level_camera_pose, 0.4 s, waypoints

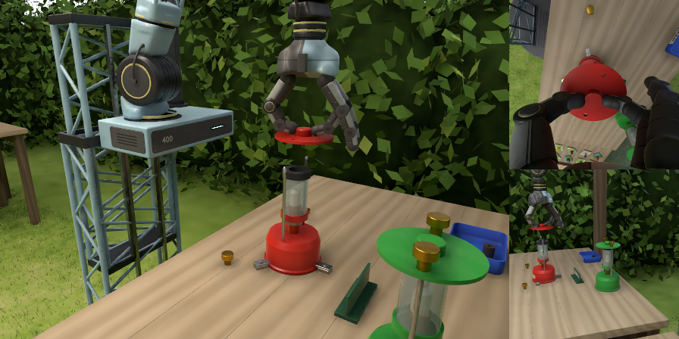R 100 148 693, 0 100 0, 95 0 -31, 24, tips 0 -26 157, 30 95 176, 0 21 160, -30 95 177. Camera 426, 0 31 95, 100 0 0
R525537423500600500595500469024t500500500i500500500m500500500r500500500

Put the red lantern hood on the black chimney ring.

R521543420499600500595501469009t500517491m500472483
